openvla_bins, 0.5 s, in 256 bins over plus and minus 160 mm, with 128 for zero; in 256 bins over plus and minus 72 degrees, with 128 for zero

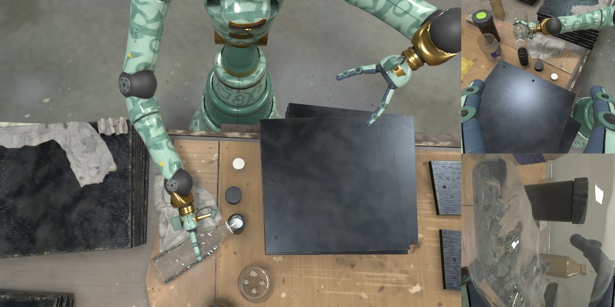R -72 234 841, 29 96 -1, 5 -2 -100, 51, tips 0 -31 96, 0 31 96. L 221 -98 638, -69 52 50, -43 -85 30, 83, tips 0 50 96, 0 -49 97. Camera 978, 0 -30 -95

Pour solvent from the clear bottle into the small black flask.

128 128 128 128 128 128 112 128 128 128 128 128 128 128 128 128 128 128 128 255 128 128 128 128 128 128
